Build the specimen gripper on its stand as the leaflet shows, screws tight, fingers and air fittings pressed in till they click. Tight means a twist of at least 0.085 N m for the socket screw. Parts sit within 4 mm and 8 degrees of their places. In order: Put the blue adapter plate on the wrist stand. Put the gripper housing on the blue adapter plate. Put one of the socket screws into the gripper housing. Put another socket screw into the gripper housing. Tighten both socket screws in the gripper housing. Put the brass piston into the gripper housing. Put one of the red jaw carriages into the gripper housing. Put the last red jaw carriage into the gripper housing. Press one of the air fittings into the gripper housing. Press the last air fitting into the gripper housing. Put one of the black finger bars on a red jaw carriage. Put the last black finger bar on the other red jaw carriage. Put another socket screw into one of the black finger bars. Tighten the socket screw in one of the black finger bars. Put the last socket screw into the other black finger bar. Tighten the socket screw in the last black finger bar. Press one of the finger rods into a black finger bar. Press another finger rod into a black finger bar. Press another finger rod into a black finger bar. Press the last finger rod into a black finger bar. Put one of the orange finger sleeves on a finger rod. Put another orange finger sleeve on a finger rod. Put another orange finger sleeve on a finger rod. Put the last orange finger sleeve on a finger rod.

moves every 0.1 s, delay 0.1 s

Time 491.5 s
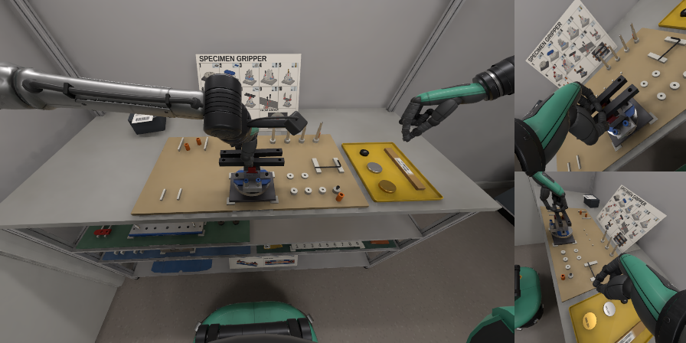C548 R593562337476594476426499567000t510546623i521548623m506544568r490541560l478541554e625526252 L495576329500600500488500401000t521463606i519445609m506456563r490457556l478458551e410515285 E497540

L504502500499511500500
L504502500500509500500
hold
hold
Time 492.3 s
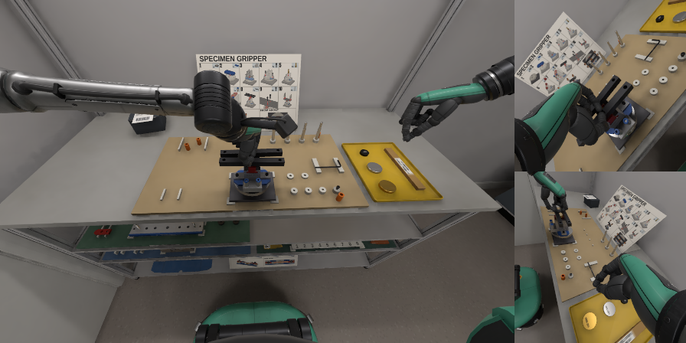C548 R593562337476594476426499567000t510546623i521548623m506544568r490541560l478541554e625526252 L496576330500600500469500405000t520464606i519445608m506456563r490457556l478458551e407516283 E497540

hold
hold
L504503500500507500500
L504503500500512500500e497501498
hold
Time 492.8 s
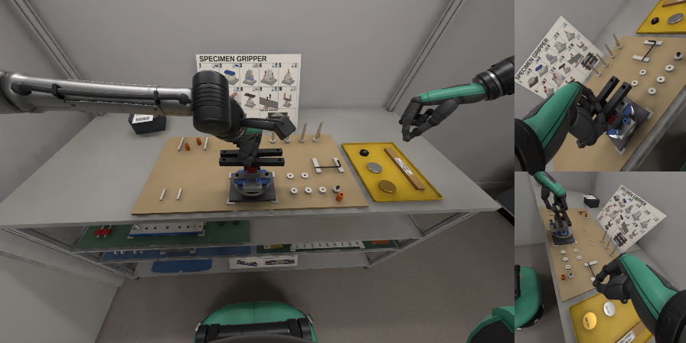C548 R593562337476594476426499567000t510546623i521548623m506544568r490541560l478541554e625526252 L496576330500600500465500406000t519464607i519445608m506456563r490457556l478458551e406517283 E497540

hold
L504502500499502500500
hold
hold
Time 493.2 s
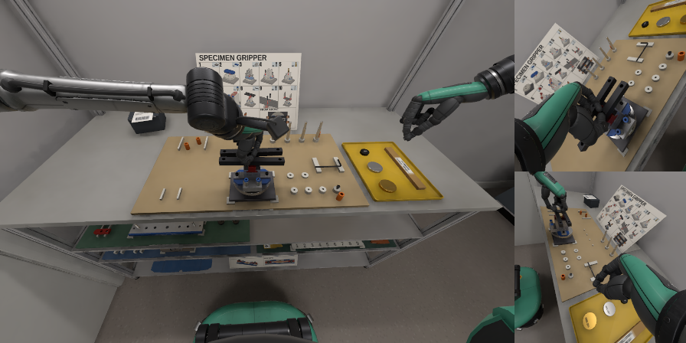C548 R593562337476594476426499567000t510546623i521548623m506544568r490541560l478541554e625525252 L497576329500600500458500409000t519464607i519445608m506456563r490457556l478458551e405516282 E497540

L504503500500506501500
L504503500500511501500
L504502500500509500500
hold
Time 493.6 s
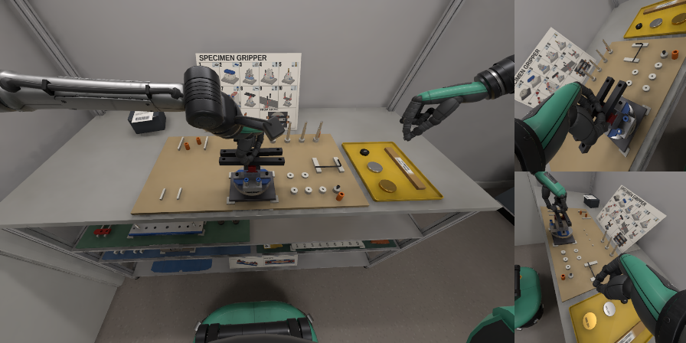C548 R593562337476594476426499567000t510546623i521548623m506544568r490541560l478541554e625525252 L497576330500600500451500413000t519464607i519445608m506456563r490457556l478458551e404517282 E497540

hold
L504503500500507500500
L504503500500512500500
hold
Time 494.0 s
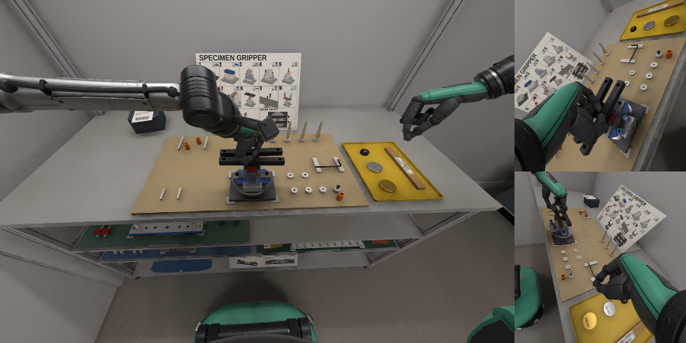C548 R593562337476594476426499567000t510546623i521548623m506544568r490541560l478541554e625525252 L497576330500600500446500416000t519464607i519446608m506456563r490457556l478458551e403517281 E497540

hold
hold
L501503499
L499503499500502501500t500481487i504517487
L498503498t500493496i501507496
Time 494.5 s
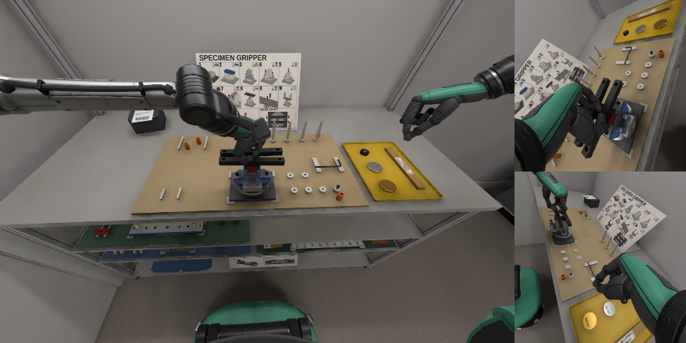C548 R593562337476594476426499567000t510546623i521548623m506544568r490541560l478541554e625525252 L497576330501600500441501419000t519464607i519445608m506456563r490457556l478458551e402518281 E497540

Lt500501500i500499500
L499502498499500500500t500502500
Lt500503500i500498500
Lt500503500i500497500
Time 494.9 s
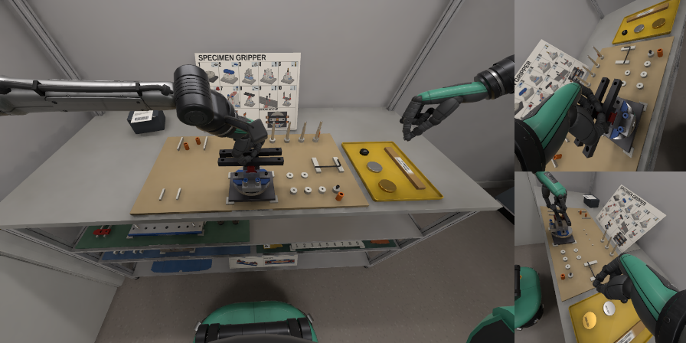C548 R593562336476594476426499567000t510546623i521548623m506544568r490541560l478541554e625525252 L496576329500600500440500420000t519465606i519445608m506456563r490457556l478458551e401518280 E497540

Lt500504500i499494500m500500502r500501501l500501501
Lt499501500i499494500m500501506r500501502
Lm500502507r500502506l501502505
L500498500t499500500m500501507r500501504l501501503
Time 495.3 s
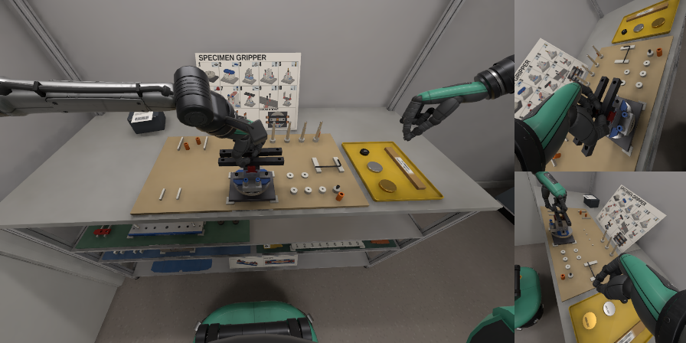C548 R593562336476594476426499567000t510546623i521548623m506544568r490541560l478541554e625525252 L496577329500600499440499420006t518468606i518439608m506456566r490458557l478459552e401518280 E497540

L502489500m500500505l501501506
R499499500 L507481500500502500500i500501500m500500502r500502503e505489501
L525487500500510500500m500499502r500502503e518491510
L544498501501517500500r500501503l500500502
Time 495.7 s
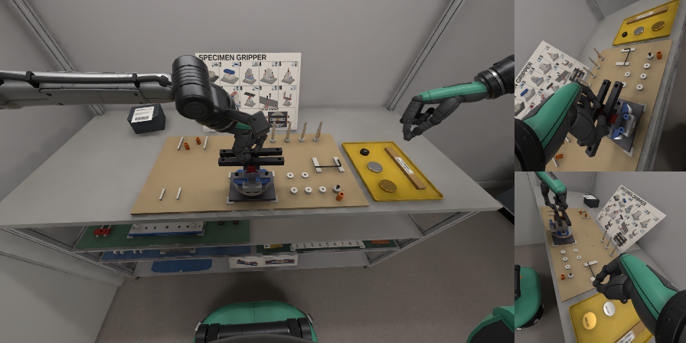C548 R593561336476594476426499567000t510546623i521548623m506544568r490541560l478541554e625525252 L497572329500600500439500421006t518468606i518437608m506457573r490460562l478461558e402516280 E497540

L554504501501520499500
L556507501500521499500r500499501
L555507501500521499500r500499501l501500500e544512520
L555507500501521498500r500499501e544511516
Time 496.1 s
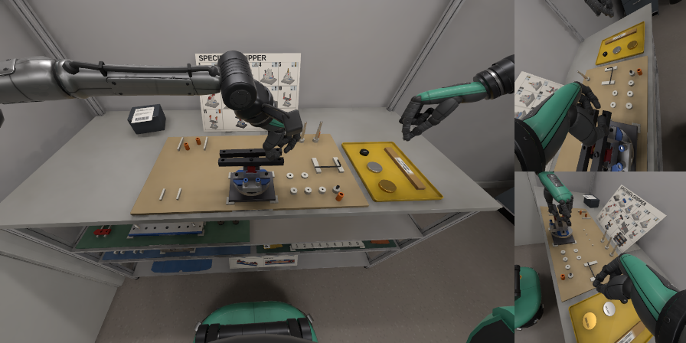C548 R593562337476594476426499567000t510546623i521548623m506544568r490541560l478541554e625525252 L518573329500600500419500441007t518468606i518438608m506456574r490461565l478461560e418518289 E497540

L554511500501520498500
L553516501501520498500r500500501
L549524501501518498500
L545532501501516499500
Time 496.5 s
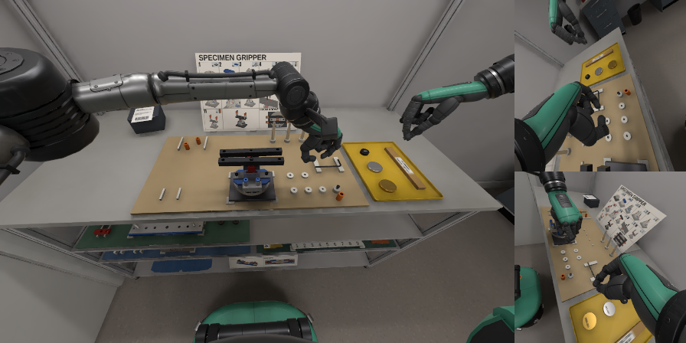C548 R593561337476594476426499567000t510546623i521548623m506544568r490541560l478541554e625525252 L541578330502600500405502468007t518468606i518438608m506456574r490460566l479461560e438525295 E497540

L541537501501515499500
L537537500501514498500
L526531500501510499500
L514523500501505499500e520512494
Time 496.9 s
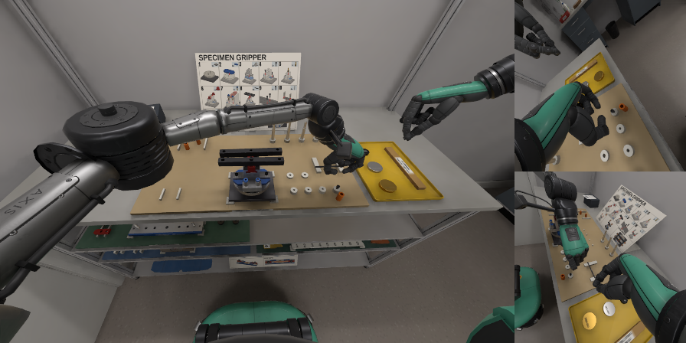C548 R593562336476594476426499567000t510546623i521548623m506544568r490541560l478541554e625525252 L559592330503600500400503491006t518468606i518438608m506456574r490460566l479461560e459539294 E497540

L505512500
L500504500
L499501500500500500500
hold
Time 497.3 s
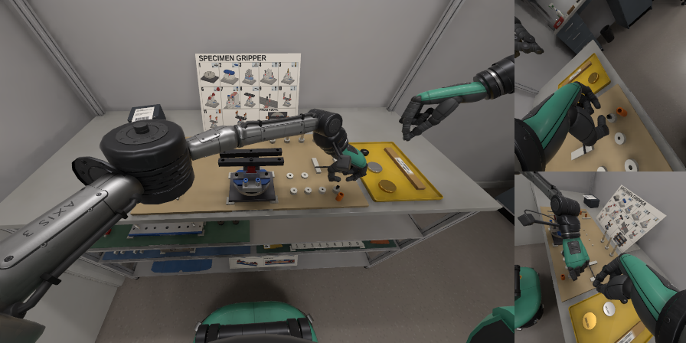C548 R593562337476594476426499567000t510546623i521548623m506544568r490541560l478541554e625525252 L563599330504600500400504495006t518468606i518438608m506456574r490460566l479461560e464542293 E497540

hold
L500508500
L500517500
L500519500
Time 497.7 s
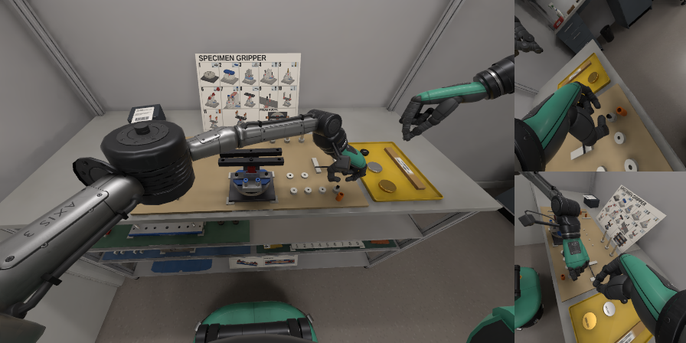C548 R593562337476594476426499567000t510546623i521548623m506544568r490541560l478541554e625525252 L563601331503600500400503495006t518468606i518438608m506456574r490460566l479461560e464543293 E497540

L500516500
L500509500
hold
hold
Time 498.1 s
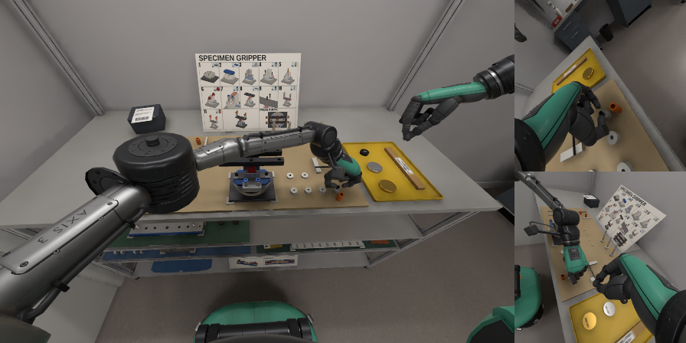C548 R593562337476594476426499567000t510546623i521548623m506544568r490541560l478541554e625525252 L563607330503600500400503495006t518468606i518438608m506456574r490460566l479461560e465547291 E497540

Lt500497500i500503500
Lt500495500i501505500
Li501505500
Li501505500
Li500505500
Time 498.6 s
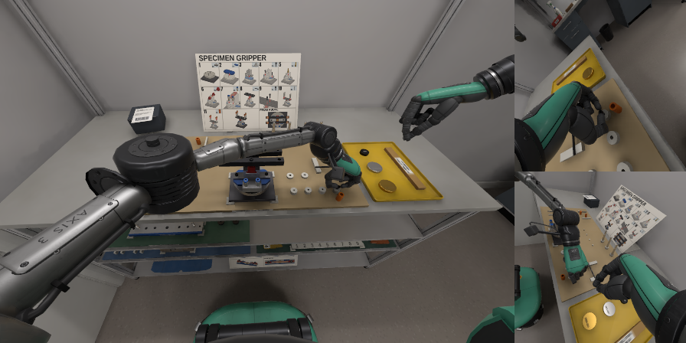C548 R593562337476594476426499567000t510546623i521548623m506544568r490541560l478541554e625525252 L563607330503600500400503495000t518464606i519442608m506456574r490460566l479461560e465547291 E497540

Lt500502499i500501499
Lt500499498i500502498m500500498r500499498l500500498
Lt501496497i501503497m500500497r500500497
Lm500500497r500500497l501500497
